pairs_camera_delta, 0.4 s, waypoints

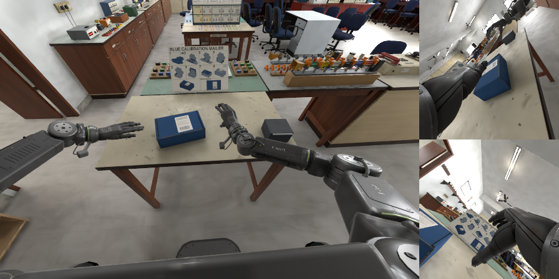R 46 -106 650, -31 -22 92, -22 -93 -29, 78, tips 12 -6 105, 17 84 105, 4 84 105, -10 84 103, -23 85 87. L -353 8 612, 26 45 86, -77 63 -10, 22, tips 46 -88 62, 23 -121 81, 4 -123 92, -15 -122 82, -34 -103 71. Base. Head -4 50. Camera 591, 0 -64 -77

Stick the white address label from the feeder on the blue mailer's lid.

done
